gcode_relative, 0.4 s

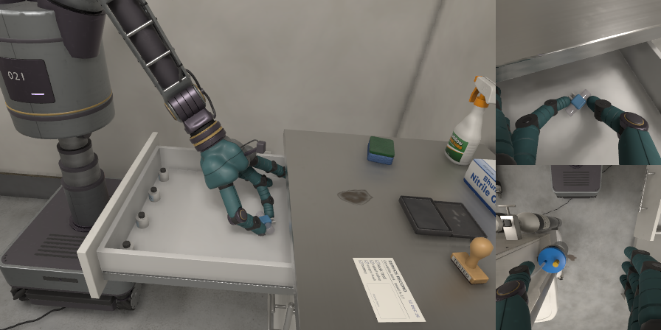R 725 23 381, 0 0 -100, 0 100 0, 202, tips 0 -119 232, 37 116 235, 0 116 235, -37 116 235. L 491 764 28, 20 59 -78, 95 -32 0, 37, tips 0 34 232, 37 -165 206, 0 -31 235, -37 -165 206. Camera 1149 729 614, -84 -2 -55, -6 100 6

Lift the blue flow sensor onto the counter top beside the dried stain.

T2 G91 G1 X0.0 Y0.0 Z0.0 A0.0 B0.0 C0.0 S20.2
T2 M100 (thumb) 0.0 -0.7 -1.9
T2 M100 (index) 0.0 10.0 8.1
T2 M100 (middle) 0.0 5.8 -3.5
T2 M100 (ring) 0.0 10.0 8.1
